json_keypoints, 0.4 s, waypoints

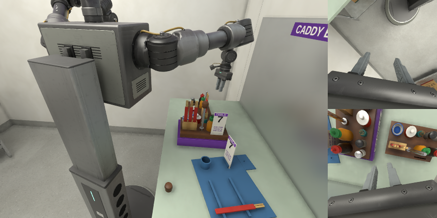R 580 -428 1098, -11 8 -99, 74 67 -3, 25. L 409 238 1280, 0 0 -100, -86 51 0, 60. Base. Camera -428 -483 1507, 78 35 -51, 41 -91 0
{"right": {"points": [592.9, -437.3, 1216.6, 563.1, -443.4, 1098.4, 596.2, -413.1, 1097.0]}, "left": {"points": [408.5, 238.4, 1399.6, 374.1, 258.2, 1279.6, 442.9, 217.8, 1279.7]}, "base": [0.0, 0.0, 0.000]}

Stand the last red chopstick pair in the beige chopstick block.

{"right": {"points": [592.6, -437.9, 1217.3, 562.7, -444.1, 1099.1, 596.1, -413.4, 1097.7]}, "left": {"points": [408.8, 238.2, 1399.9, 374.5, 258.1, 1279.8, 443.3, 217.6, 1280.0]}, "base": [0.0, 0.0, -0.081]}
